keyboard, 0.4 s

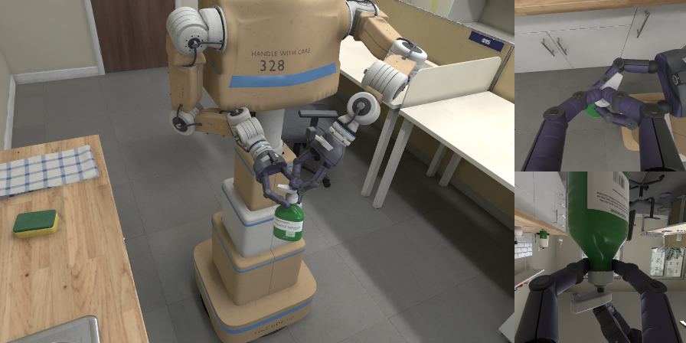R 130 619 665, 48 31 -82, 86 0 51, 17, tips 0 -17 145, 0 17 146. L 134 566 665, -56 79 -24, -39 0 92, 0, tips 0 10 144, 0 -4 143. Camera 776, 4 62 78, 100 -7 0

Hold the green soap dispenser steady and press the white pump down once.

R> a3 f3 s2 e1 x15 L> d13 r55 w5 z16 thumb 0 5 2 index 0 -7 2
